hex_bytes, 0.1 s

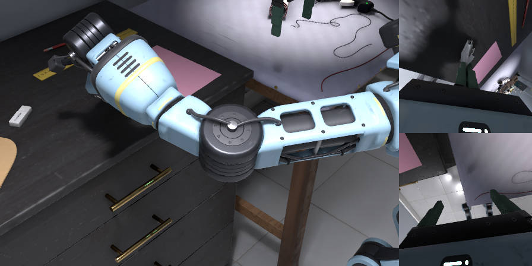R 227 620 1201, 0 100 0, 68 0 73, 110. L -156 672 996, 9 83 55, 12 -55 82, 2. Camera 780, 1 62 78, 100 -2 0

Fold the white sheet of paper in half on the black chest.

7FF7FE8008008007FF0007FF78381E66F7FC80EFFF
